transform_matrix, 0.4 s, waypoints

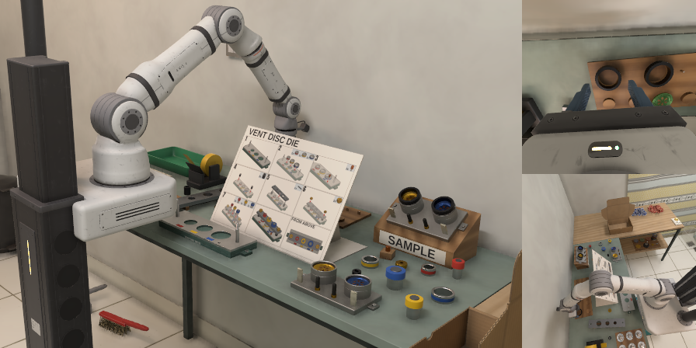R 658 -4 67, -1 0 -100, 9 -100 0, 70. Base. Camera -839 -1476 740, 65 69 -30, 73 -68 2
matrix: 0.996 0.085 -0.010 0.658 0.085 -0.996 -0.003 -0.004 -0.010 0.002 -1.000 0.067; gripper: 0.070
base: 0.000 0.000 0.000

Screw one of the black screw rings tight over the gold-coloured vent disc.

matrix: 0.996 0.086 -0.006 0.660 0.086 -0.996 0.000 -0.003 -0.006 0.000 -1.000 0.028
